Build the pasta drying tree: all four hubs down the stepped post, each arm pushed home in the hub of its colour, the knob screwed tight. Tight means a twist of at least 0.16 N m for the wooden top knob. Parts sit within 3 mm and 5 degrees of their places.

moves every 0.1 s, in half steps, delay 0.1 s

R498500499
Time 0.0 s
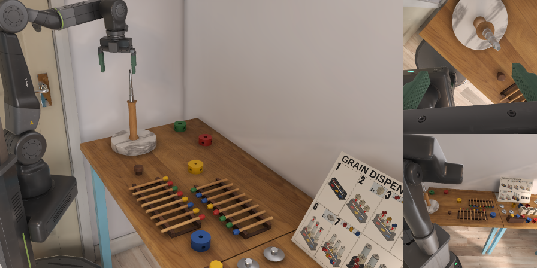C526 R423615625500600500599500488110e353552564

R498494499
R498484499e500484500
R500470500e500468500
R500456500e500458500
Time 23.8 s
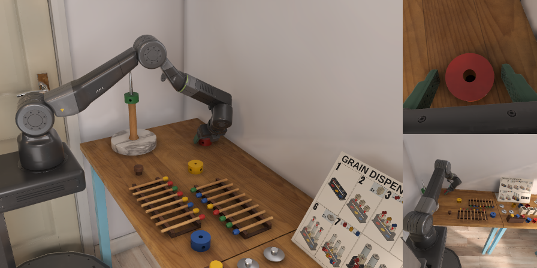C526 R509694641473574561592500540082e457585593

hold
hold
hold
hold
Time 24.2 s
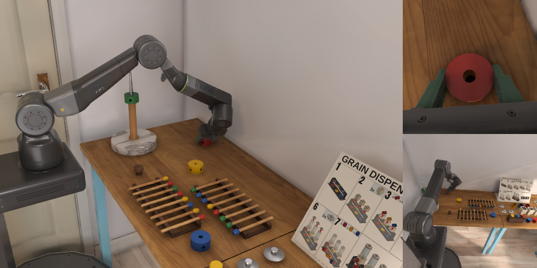C526 R509694641473574561592500540057e457585593

hold
R498484499
R496466498
R495438498
R487412499
R470390498500496500500
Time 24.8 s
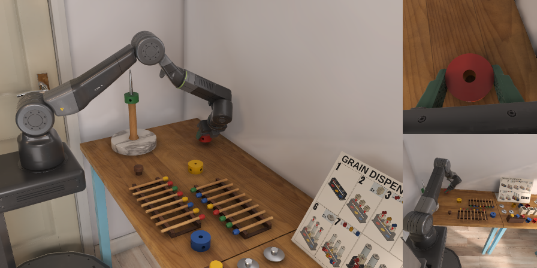C526 R508687641473574562592500540057e455580592

R451380496500494500500
R436378496500492500500
R429380492502490501500
R432378491501488503500
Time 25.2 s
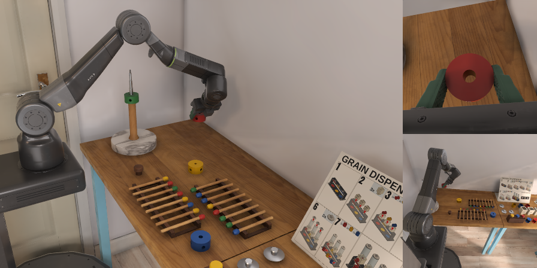C526 R499662640472574561590500543057e442562589

R438374492501488503500
R440374493502486501500
R439374490502484501500
R428382490499482502500
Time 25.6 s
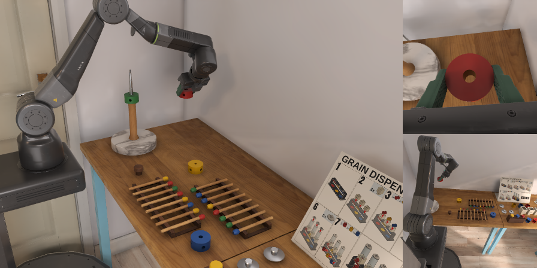C526 R485636639466574559586500551057e426546585

R413394488499482502500
R396410489500484500500
R383428487500484500500
R372448487500484500500
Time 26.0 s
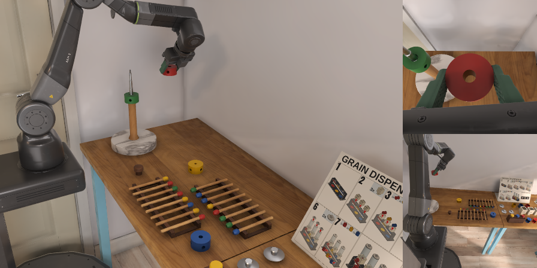C526 R467613636459574554579500561057e408534579

R370466488500486500500
R380484490500488500500
R398498492497492501500
R437512494499496502500
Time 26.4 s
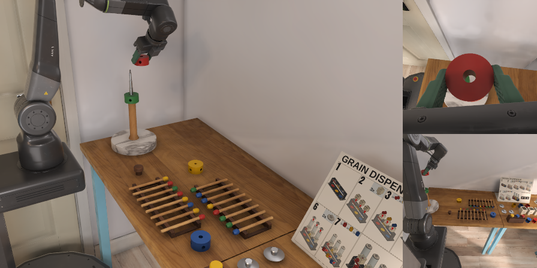C526 R440605634454574549573499568057e387526572

R471520496500498500500
R494514499500498500500
hold
R500500500
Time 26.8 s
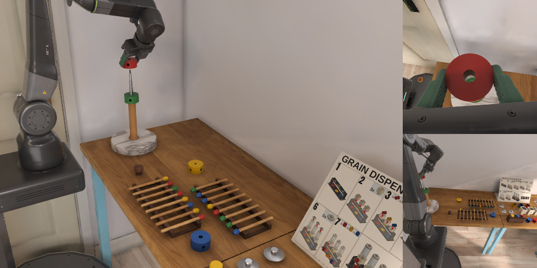C526 R432608633453574548571500570057e382525570

hold
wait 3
R501500498
hold
hold
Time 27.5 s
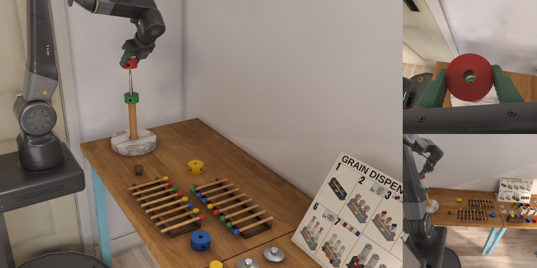C526 R432608633453574548571500570057e382525570

hold
R498510499
R498524499
R498544499
R498558499
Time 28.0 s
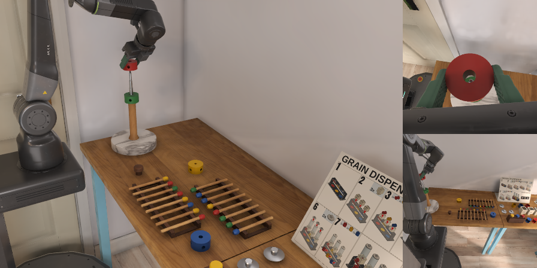C526 R432611633453574548571500570057e383525571

R498566499
R500564500
R498550499
R498532499
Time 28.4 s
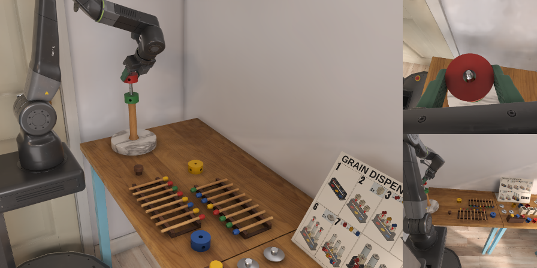C526 R432624633453574548571500570057e389527575

R498514499
hold
hold
hold
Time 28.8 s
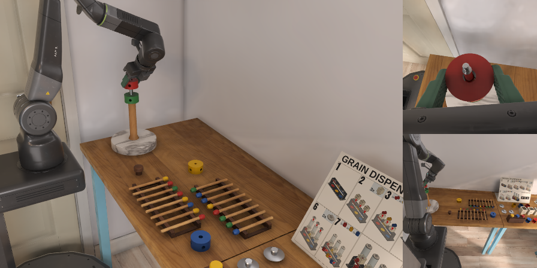C526 R432629633453574548571500570057e391528576

R498502499
R498506499
R498508499
R498510499
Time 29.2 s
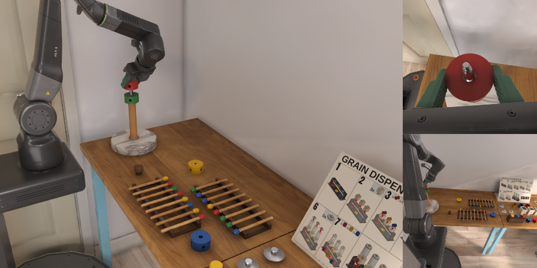C526 R432630633453574548571500570057e392528576

R498512499
R498510499
R498508499
R498508499
